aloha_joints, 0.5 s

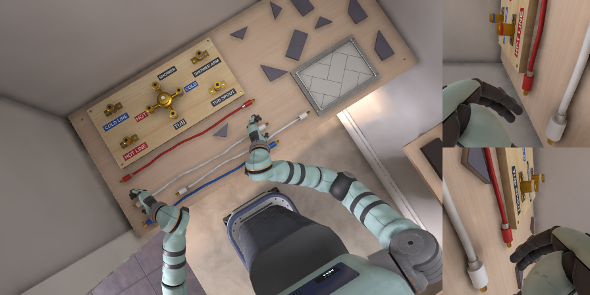R joints 35 10 -37 93 15 -121 65, 513 -143 55, 7 -61 -79, 100 2 7, 45, tips 13 11 104, 18 68 105, 4 68 105. L joints 21 33 -21 105 21 -104 50, 504 349 58, 4 62 -79, -100 -2 -7, 46, tips 13 -10 105, 18 -68 105, 3 -69 105. Torso joints 314. Base. Camera 440 65 1147, 8 -5 -100, -51 -86 0
[0.375, 0.583, -0.371, 1.840, 0.369, -1.814, 0.867, 0.57, 0.013, -0.010, 0.105, 0.018, -0.068, 0.105, 0.003, -0.069, 0.105, 0.605, 0.169, -0.641, 1.619, 0.265, -2.113, 1.133, 0.56, 0.013, 0.011, 0.104, 0.018, 0.068, 0.105, 0.004, 0.068, 0.105, 0.314, 0.000, 0.000, 0.000]

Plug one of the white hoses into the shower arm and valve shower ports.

[0.362, 0.586, -0.427, 1.753, 0.299, -1.698, 0.890, 0.43, 0.013, -0.016, 0.105, 0.018, -0.061, 0.105, 0.004, -0.062, 0.105, 0.610, 0.190, -0.706, 1.526, 0.243, -2.020, 1.183, 0.40, 0.013, 0.018, 0.105, 0.018, 0.062, 0.105, 0.004, 0.061, 0.105, 0.315, 0.000, 0.000, 0.000]
